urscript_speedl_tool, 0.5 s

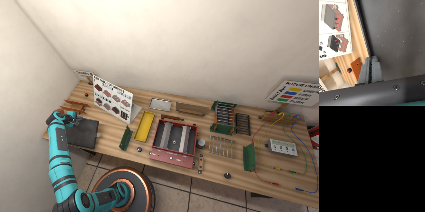R -697 976 502, 11 87 48, -18 50 -85, 3. Base. Camera 1957, -6 86 52, 100 7 0

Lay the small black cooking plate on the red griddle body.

speedl(in_tool([0.000, 0.013, -0.164, 0.63, 0.01, 0.01]), a=5)
rq_move(254)
set_base([0.000, 0.000, 0.000])
